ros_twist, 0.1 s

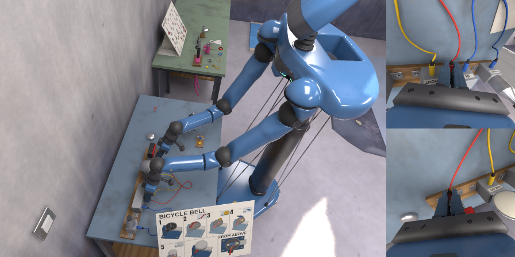R 635 76 52, 42 16 -90, 20 94 26, 10. L 690 331 50, 25 29 -93, 19 92 34, 10. Base. Camera 595 887 1281, -11 -63 -77, -99 8 7

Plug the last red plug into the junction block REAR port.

right_twist: {linear: {x: 0.000, y: 0.000, z: 0.000}, angular: {x: 0.00, y: 0.00, z: 0.00}}
right_gripper: {position: 0.024}
left_twist: {linear: {x: 0.004, y: -0.002, z: 0.000}, angular: {x: 0.00, y: 0.00, z: 0.00}}
left_gripper: {position: 0.024}
cmd_vel: {linear: {x: -0.004, y: 0.000}, angular: {z: 0.00}}
